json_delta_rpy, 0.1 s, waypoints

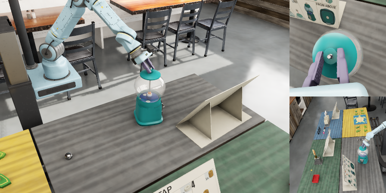R 379 -581 306, 34 -57 -75, -87 -50 0, 27. Base. Camera -203 -1424 879, 45 68 -58, 84 -53 3

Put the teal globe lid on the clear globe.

{"arm": {"position": {"x": 0.3, "y": -0.2, "z": -0.4}, "rotation": {"roll": -0.3, "pitch": 0.0, "yaw": -0.3}, "grip": 0.59}, "base": {"forward": 0.2, "left": -0.1, "turn_left": 0.0}}
